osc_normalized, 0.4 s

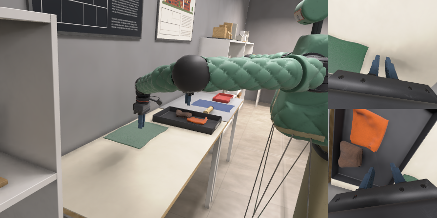R 698 -440 163, 0 0 -100, -50 87 -1, 45. L 797 212 173, 0 0 -100, -1 100 0, 17. Base. Camera 354 1336 618, 27 -92 -28, -95 -30 8

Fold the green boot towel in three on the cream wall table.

[0.000, -0.005, -0.002, 0.000, 0.000, 0.000, 0.18, 0.000, -0.005, 0.001, 0.000, 0.000, 0.000, 0.69, 0.224, -0.616, 0.133]
